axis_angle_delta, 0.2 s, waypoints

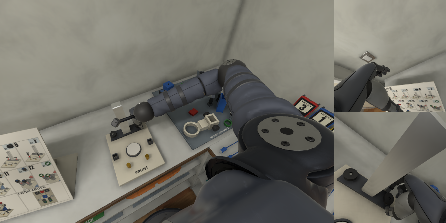R 517 -209 47, 0 2 -100, 97 -23 0, 19, tips 6 23 125, 23 69 126, 7 45 69, -10 42 62, -22 41 56. L 550 200 443, 0 0 -100, -100 0 0, 96, tips 15 12 123, 21 -106 124, 4 -106 125, -13 -107 122, -28 -104 102. Base. Head -40 50. Camera 109 -50 644, 49 -41 -77, -64 -76 0

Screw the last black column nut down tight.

right position: 0.0 0.0 0.0; gripper: 0.7; thumb: -1.0 0.9 0.0; index: 0.9 -0.8 0.0; middle: 0.0 0.0 0.0; ring: 0.0 0.0 -0.1; little: 0.0 0.0 0.0
left position: 0.0 0.0 0.0
base: 0.0 0.0 0.0
head: 0.1 -0.2
